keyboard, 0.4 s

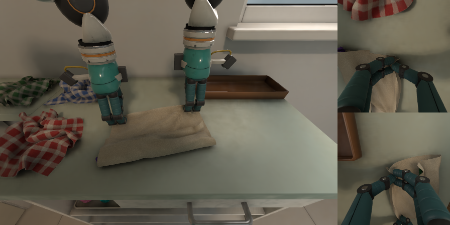R 58 216 269, 0 100 -4, 6 -4 -100, 0, tips 0 -4 141, 12 6 144, -12 6 144. L -131 235 241, 0 100 -7, -15 6 99, 0, tips 0 4 139, 12 -7 142, -12 -7 142. Base. Head 0 42. Camera 1049, 0 67 74, 100 0 0

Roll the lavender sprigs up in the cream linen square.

L> a1 w2 k1 thumb 0 1 2 index 0 0 1 middle 0 0 1
